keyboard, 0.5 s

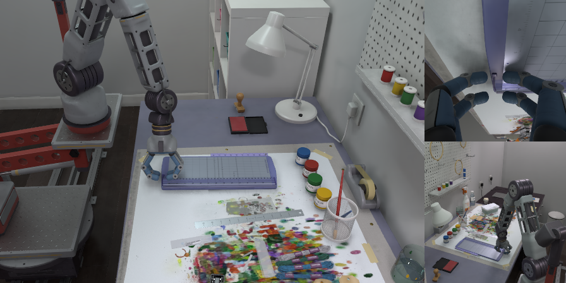R -143 836 918, 1 93 -37, 100 0 3, 21, tips 18 -18 131, 18 19 130, -18 19 130, -18 -19 130. Base. Camera 853, 1 60 80, 100 -2 0

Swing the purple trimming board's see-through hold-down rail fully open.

> s1 x15 thumb 0 3 0 index 0 -6 0 middle 0 -6 0 ring 0 7 0
